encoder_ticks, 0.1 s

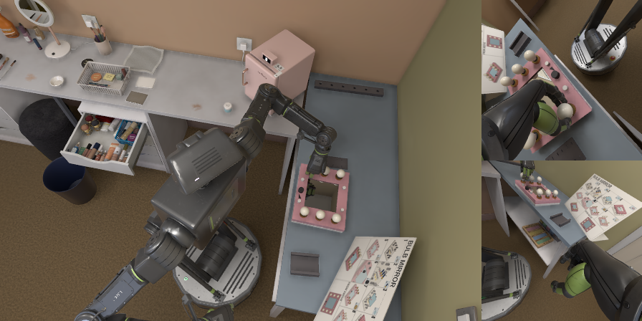R joints -40 57 21 135 86 -61 -25, 236 -243 120, -18 20 -96, 65 76 3, 26, tips 15 18 124, 15 75 126, 6 43 74, -10 40 66, -21 39 59. L joints -47 65 35 112 84 -79 -71, 241 467 88, -10 35 -93, -23 90 37, 28, tips 15 -24 124, 24 -67 125, 6 -67 125, -10 -40 63, -21 -39 57. Torso joints 444. Base. Camera 367 -319 1441, -26 41 -87, 84 54 0
1588,2695,2287,3584,3022,1350,1769,26,15,18,124,15,75,126,6,43,74,-10,40,66,-21,39,59,1514,2789,2452,3327,3003,1150,1240,28,15,-24,124,24,-67,125,6,-67,125,-10,-40,63,-21,-39,57,444,0,0,2048

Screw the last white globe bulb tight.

1587,2695,2289,3585,3023,1349,1769,26,15,18,124,15,75,126,6,43,74,-10,40,66,-22,39,59,1522,2830,2421,3322,3031,1096,962,13,16,-42,119,23,-58,122,6,-59,122,-10,-40,60,-20,-39,55,444,0,0,2048
